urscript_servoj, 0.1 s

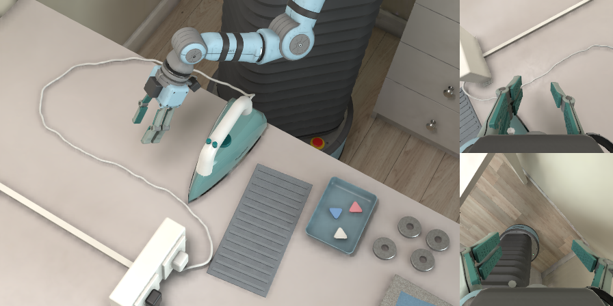R joints 34 0 81 0 -115 0, 454 -212 151, 0 0 -100, 0 -100 0, 120. L joints 22 26 86 13 -79 13, 508 415 156, 48 23 -85, 29 -95 -10, 54. Torso joints 415. Camera 620 1330 1623, -17 -48 -86, -97 24 5
servoj([0.5875, -0.0012, 1.4200, -0.0024, -2.0061, -0.0004]) # right
rq_move(0) # right
servoj([0.3810, 0.4586, 1.5033, 0.2237, -1.3767, 0.2267]) # left
rq_move(141) # left
set_torso([0.415])

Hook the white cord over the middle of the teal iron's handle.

servoj([0.5885, -0.0005, 1.4177, -0.0007, -2.0064, 0.0000]) # right
servoj([0.4387, 0.4064, 1.2927, 0.2382, -1.1277, 0.0410]) # left
rq_move(147) # left
